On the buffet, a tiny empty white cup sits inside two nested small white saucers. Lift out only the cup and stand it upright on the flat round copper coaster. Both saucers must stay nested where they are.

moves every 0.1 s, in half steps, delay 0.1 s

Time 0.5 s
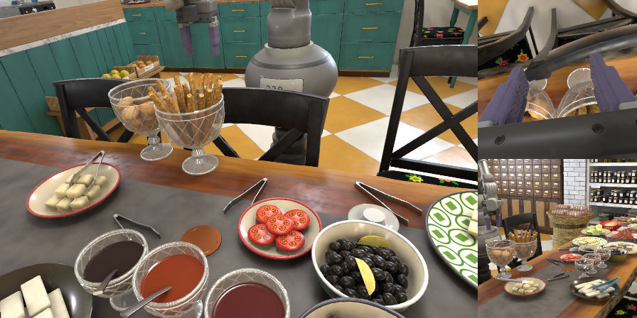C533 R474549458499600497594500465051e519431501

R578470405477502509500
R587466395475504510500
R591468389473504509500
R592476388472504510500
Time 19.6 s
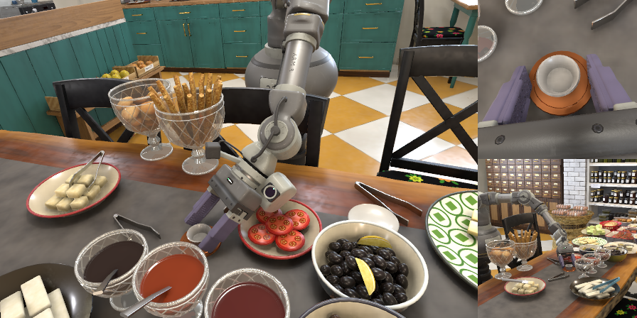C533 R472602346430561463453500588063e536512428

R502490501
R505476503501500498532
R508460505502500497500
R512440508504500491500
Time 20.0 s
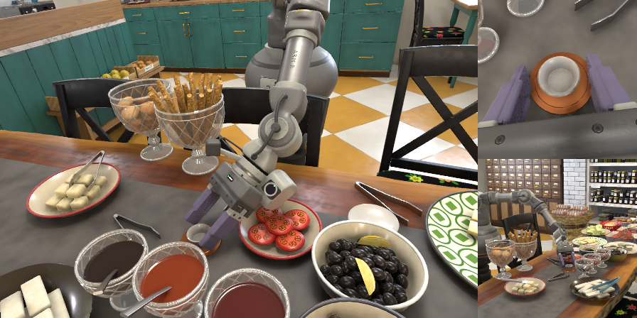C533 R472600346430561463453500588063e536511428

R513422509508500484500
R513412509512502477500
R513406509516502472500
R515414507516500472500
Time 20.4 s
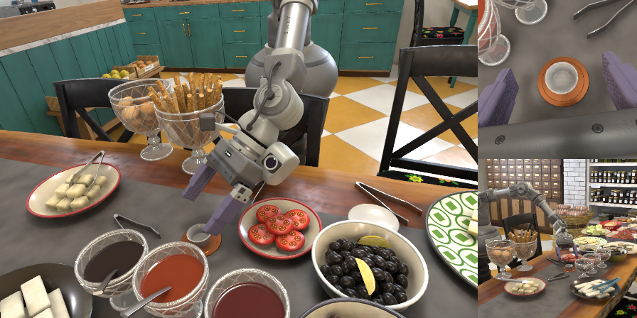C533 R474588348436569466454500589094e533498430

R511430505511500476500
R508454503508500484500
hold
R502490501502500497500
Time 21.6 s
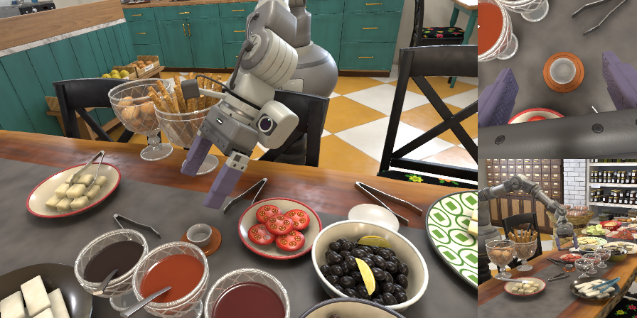C533 R476577348445579471454500589094e523486435

hold
hold
hold
hold
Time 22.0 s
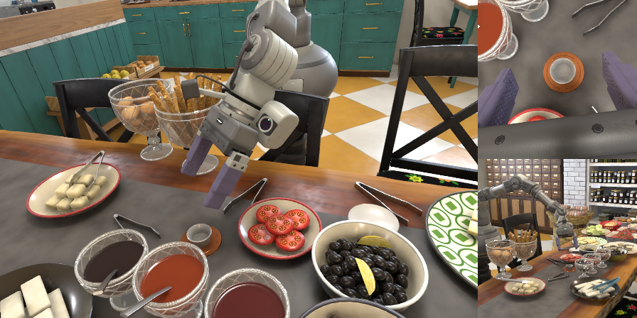C533 R476577348445579471454500589094e523486435

done
